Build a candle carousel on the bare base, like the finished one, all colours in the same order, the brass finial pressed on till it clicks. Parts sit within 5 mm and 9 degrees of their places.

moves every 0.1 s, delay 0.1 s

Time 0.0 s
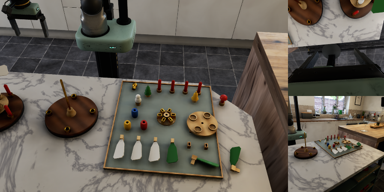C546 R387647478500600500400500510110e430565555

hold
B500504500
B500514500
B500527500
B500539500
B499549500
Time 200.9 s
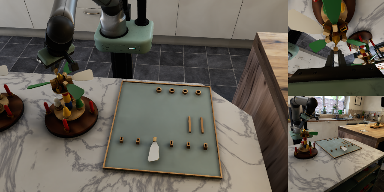C546 R419651429462586534434500425011e438600500

hold
R500500500
hold
hold
R501502500499500498500
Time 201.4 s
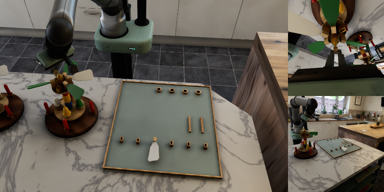C546 R419651429462586533434500425011e438600500

R501505500499500496500e492501502
R500505500
R499505500
R501506500
R500507500
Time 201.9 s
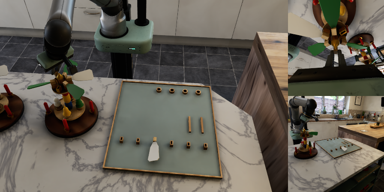C546 R420654429465588533434502425011e436601500

R499508500
R500509500
R501512500
R501514499
hold
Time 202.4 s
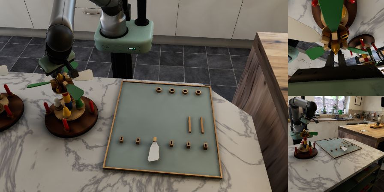C546 R419658429465588533434502425011e435601500

R500500500
hold
hold
R500500500500500500510
R500500500500500500506
hold
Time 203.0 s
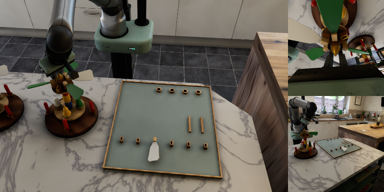C546 R419658429465588533434502425019e435601500

hold
R500495500
R500487500
R503481499499502498500
R507477497496505496500
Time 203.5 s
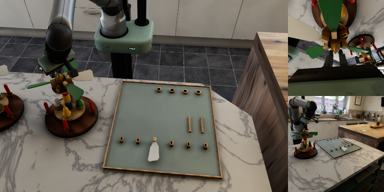C546 R420655429466588533433502425017e436601500

R513478494494508494500
R521483492493510493500
R529492489491511493500
R536499487490511493500
R541506485490511493500
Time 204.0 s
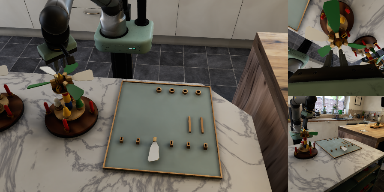C546 R431646424482595524422501438017e439600500

R546514482490511493500
R547518481490511493500e505501498
R547521482490511494500
R545523482489511494500
R545524482488511495500
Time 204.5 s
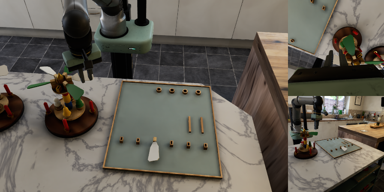C546 R456655415497600508410501456017e443599499

R543525482488511496500
R544526482488511496500
R543525481488511496500
R542525481488511497500
R541527481488511497500
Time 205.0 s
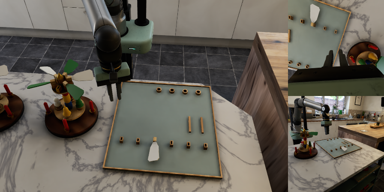C546 R481669404504599485403500476017e451600498

R540527481488511498500e520508493
R539528480488512499500
R538529479487512499500
R535529480487511500500
R530529480488510501500
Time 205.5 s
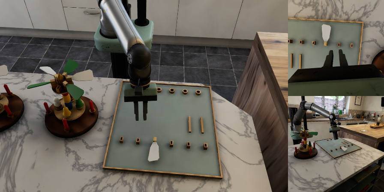C546 R503685393501593462400500499017e467606493

R523526482490508501500
R515521487494505500500
R507513492
R502505496
hold
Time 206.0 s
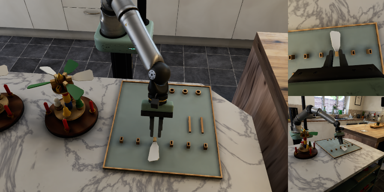C546 R512696386496588452400500509017e476613490

hold
hold
R500500500500500501508
hold
R500500500500500500500
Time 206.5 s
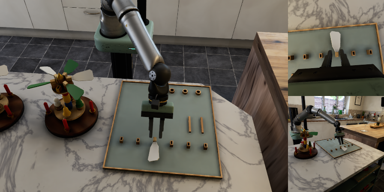C546 R512696386495588452400499509025e477613490

hold
R500501500
R499504500
R498508500
R498511500500501500500
